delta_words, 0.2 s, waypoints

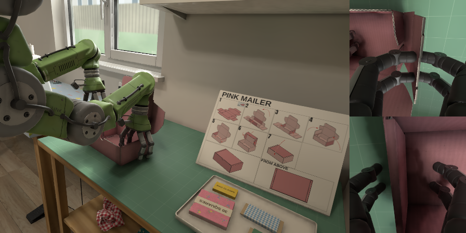R -114 394 676, -6 99 -15, -78 5 63, 80, tips 19 -48 146, 18 48 147, -18 46 146, -18 -48 147. L -302 304 824, 17 98 -13, -76 21 61, 0, tips 18 20 130, 18 5 127, -18 5 127, -18 20 130. Base. Camera 417, 3 33 94, 100 -9 0

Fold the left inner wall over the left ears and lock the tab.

R left 1 down 13 near 6 tipnear 3 tipright 1t500500500i500501500m500502503r500500500 L right 20 up 8 near 15 tipaway 4 tipleft 5t501495498i500509493m500509493r500488494 B500500500
